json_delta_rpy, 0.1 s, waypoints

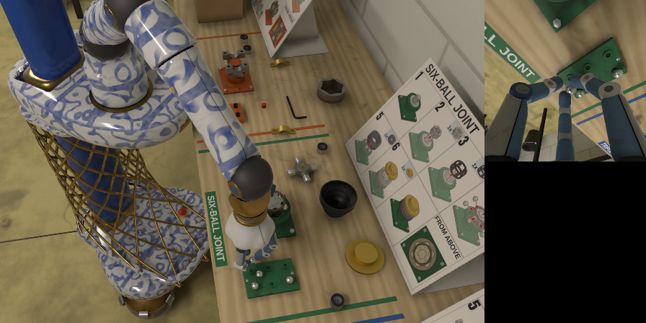R 553 -214 57, 2 -1 -100, 90 -44 2, 14, tips 0 -12 147, 15 8 148, -15 8 148. Base. Camera 751 -594 867, -32 56 -77, 87 49 0

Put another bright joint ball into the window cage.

{"arm": {"position": {"x": -13.7, "y": 41.1, "z": 47.1}, "rotation": {"roll": -2.8, "pitch": -4.2, "yaw": -5.4}, "grip": 0.09, "thumb": {"thumb_x": 0.0, "thumb_y": -0.6, "thumb_z": 0.0}, "index": {"index_x": -1.7, "index_y": -0.4, "index_z": -0.5}, "middle": {"middle_x": 1.4, "middle_y": 0.3, "middle_z": -1.1}}, "base": {"forward": 0.8, "left": 0.0, "turn_left": 0.0}}
